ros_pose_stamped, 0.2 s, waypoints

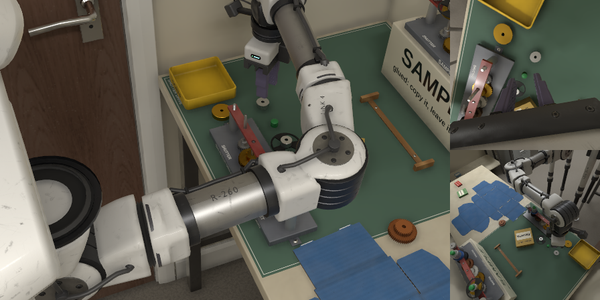R 686 327 91, 1 -1 -100, 78 63 0, 31. Base. Camera 246 -487 908, 27 62 -74, 92 -39 1
pose: {position: {x: 0.6865, y: 0.3270, z: 0.0906}, orientation: {x: 0.431, y: 0.903, z: 0.000, w: 0.006}}
gripper: {position: 0.0312}
base: {forward: 0.0000, left: 0.0000, turn_left: 0.000}

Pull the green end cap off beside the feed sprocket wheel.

pose: {position: {x: 0.6692, y: 0.2811, z: 0.1116}, orientation: {x: 0.489, y: 0.872, z: 0.000, w: 0.006}}
